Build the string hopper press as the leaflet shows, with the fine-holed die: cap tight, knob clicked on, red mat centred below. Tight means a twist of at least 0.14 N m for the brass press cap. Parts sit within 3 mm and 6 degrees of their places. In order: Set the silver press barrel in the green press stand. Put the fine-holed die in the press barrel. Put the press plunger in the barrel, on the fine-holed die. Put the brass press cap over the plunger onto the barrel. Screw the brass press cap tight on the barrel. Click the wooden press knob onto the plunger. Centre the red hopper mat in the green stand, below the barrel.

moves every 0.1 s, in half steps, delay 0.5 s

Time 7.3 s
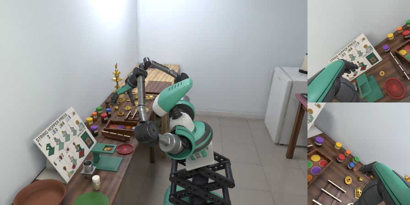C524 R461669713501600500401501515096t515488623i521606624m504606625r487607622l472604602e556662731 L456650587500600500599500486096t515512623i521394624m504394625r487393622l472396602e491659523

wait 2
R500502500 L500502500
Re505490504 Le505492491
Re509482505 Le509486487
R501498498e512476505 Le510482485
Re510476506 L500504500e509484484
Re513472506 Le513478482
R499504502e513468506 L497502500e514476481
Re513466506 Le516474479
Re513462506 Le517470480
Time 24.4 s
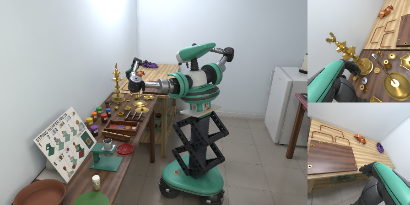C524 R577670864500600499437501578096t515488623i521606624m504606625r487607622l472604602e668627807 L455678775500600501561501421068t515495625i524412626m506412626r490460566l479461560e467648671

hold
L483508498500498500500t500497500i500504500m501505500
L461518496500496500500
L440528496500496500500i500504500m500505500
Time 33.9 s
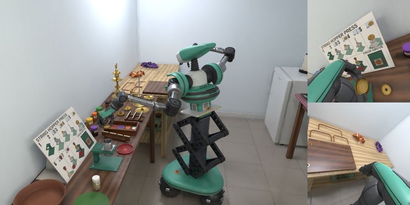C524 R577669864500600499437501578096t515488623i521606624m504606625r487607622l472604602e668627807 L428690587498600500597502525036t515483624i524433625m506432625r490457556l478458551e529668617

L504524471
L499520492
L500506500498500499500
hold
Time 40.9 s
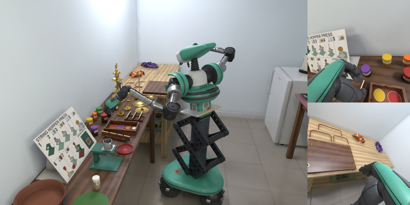C524 R577670864500600499437501578096t515488623i521606624m504606625r487607622l472604602e668628807 L424694657488596527592500538021t515471624i523435625m506436625r490460566l479461560e525676619

L495504610493510496500e419472533
L495504610494510498500e418472540
L496504608493512499500e421472548
L496502608493512499500e425470556
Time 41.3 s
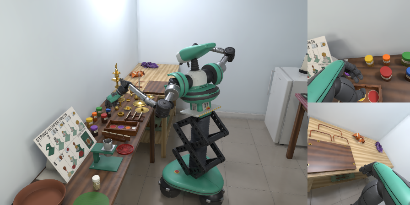C524 R577669864500600499437501578096t515488623i521606624m504606625r487607622l472604602e668628807 L423695681492597523595500531021t515471624i523435625m506436625r490460566l479461560e511671622

L496504608493510499500e427470566
L495502610494510500500e430472572
L495502610493512499500
L498504609493512499500
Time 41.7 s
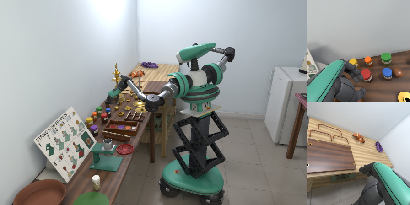C524 R577669864500600499437501578096t515488623i521606624m504606625r487607622l472604602e668628807 L422697708496598517598500521021t515471624i523435625m506436625r490460566l479461560e494665631

L498504609494510500500
L496504608494510500500
L495502610494510500500e463474598
L496504611493512499500e472474600
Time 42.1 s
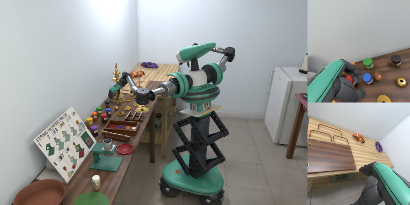C524 R577669864500600499437501578096t515488623i521606624m504606625r487607622l472604602e668627807 L421698729498599512599500514021t515471624i523435625m506436625r490460566l479461560e478659647

L498502609494512500500
L496504605494510500500
L497502601494510500500
L497504585494508500500
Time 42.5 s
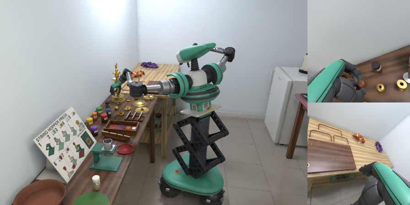C524 R577669864500600499437501578096t515488623i521606624m504606625r487607622l472604602e668627807 L420699755500600507600500506021t515471624i523435625m506436625r490460566l479461560e468653668

L499502562496506502500
L498500536499504502500
L499498513
hold
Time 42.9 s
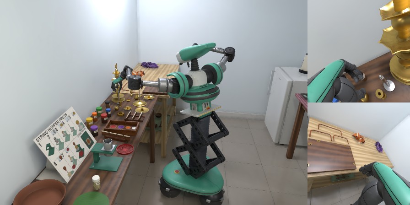C524 R577669864500600499437501578096t515488623i521606624m504606625r487607622l472604602e668627807 L420700776501600502600499498021t515471624i523435625m506436625r490460566l479461560e465650691

hold
hold
hold
L497518497
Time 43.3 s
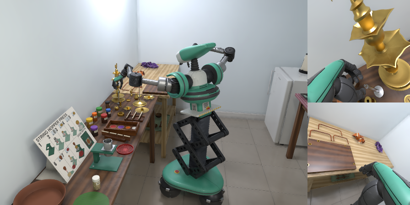C524 R577669864500600499437501578096t515488623i521606624m504606625r487607622l472604602e668627807 L419700785500600500600500495021t515471624i523435625m506436625r490460566l479461560e466650701

L494536495e498506499
L495550496
L497552500
L500544500
L502530501
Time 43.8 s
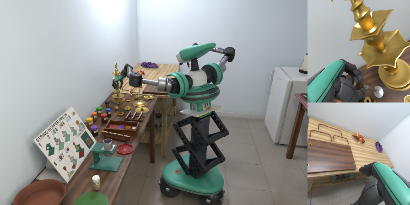C524 R577669864500600499437501578096t515488623i521606624m504606625r487607622l472604602e668627807 L419702785500600500600500495021t515471624i523435625m506436625r490460566l479461560e466651700

L500516500
hold
hold
L501498498
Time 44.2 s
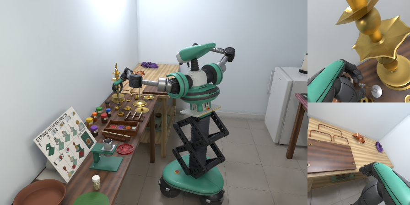C524 R577669864500600499437501578096t515488623i521606624m504606625r487607622l472604602e668628807 L418712784500600500600500495021t515471624i523435625m506436625r490460566l479461560e465654700

Lt500498500i500503500m500503500
Lt500496500i500505500m500505500
Li500505500m500505500
Lt500497500i500505500m500505500
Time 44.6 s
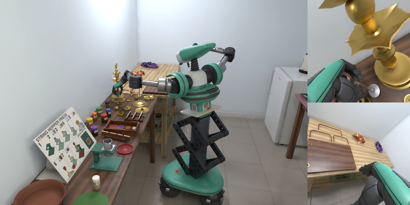C524 R577669864500600499437501578096t515488623i521606624m504606625r487607622l472604602e668628807 L419714784500600500600500495021t515471624i523435625m506436625r490460566l479461560e465655701

Lt500502500i500505500m500505500
Li500505500m500505500
L500500500i500506500m500505500
Li500506500m500505500
Lt500497500i500502499m500501499
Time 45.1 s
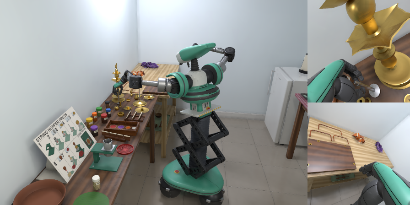C524 R577669864500600499437501578096t515488623i521606624m504606625r487607622l472604602e668628807 L419714784500600500600500495011t515468624i523441626m506442625r490460566l479461560e465655700

Lt500493498i499502498m500502498r500500498l500500499
Lt501489498i499503498m500502498r500500497l500500497
Lt501495499i499502499m500501499l501500497
Lt501496499i499504499m500502499r500500497
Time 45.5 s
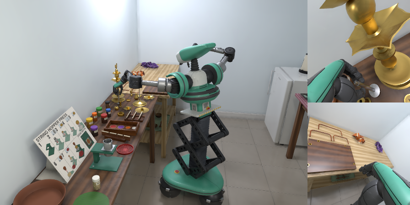C524 R577669864500600499437501578096t515488623i521606624m504606625r487607622l472604602e668628807 L419714784500600500600500495008t515470624i524446626m506447625r490460566l479461560e465655701

Lt500496499r500500497l501499498
Lt500494498i499505498m500503499l500500498
L500498500r500500497l500500498
L500494500t501493498l500500498
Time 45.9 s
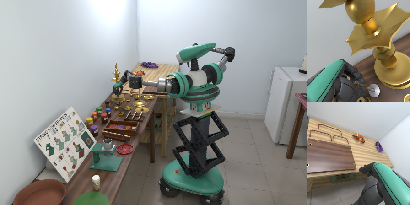C524 R577669864500600499437501578096t515488623i521606624m504606625r487607622l472604602e668628807 L419714784500600500600500495005t515467624i523446625m506448624r490460563l479461557e465655701

L500476500r500499497l500499498
L501454498m499503499l500499498
L503438497t501492498i499505498r500499498l500499498
L502428494t501490498m499504498r500499499l500499498e502472491
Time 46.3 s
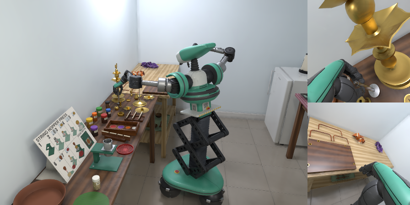C524 R577669864500600499437501578096t515488623i521606624m504606625r487607622l472604602e668628807 L419714784500600500600500495004t515467624i523447625m507448624r490460560l479460555e465655701

L502426483r500499499e502470483
L502428470500498500500i499506498m500504498r500499499e501474472
L503438447t501491497i498507498r500499499e498484453
L505446427500496500500e500488433
